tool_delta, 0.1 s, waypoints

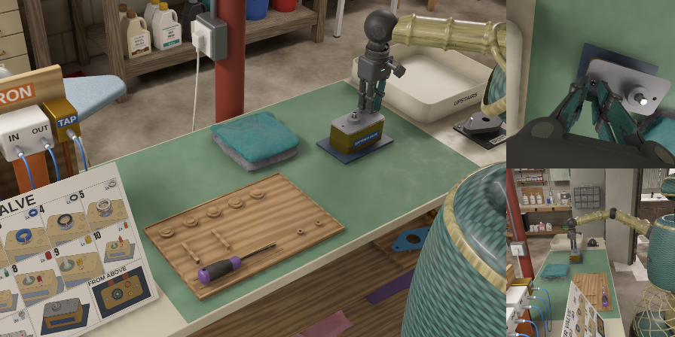R 348 936 1558, 1 100 0, -79 1 -61, 16. Base. Camera 1043, 2 60 80, 100 -3 0

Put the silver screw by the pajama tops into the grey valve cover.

R500501488500500500500 B500500500
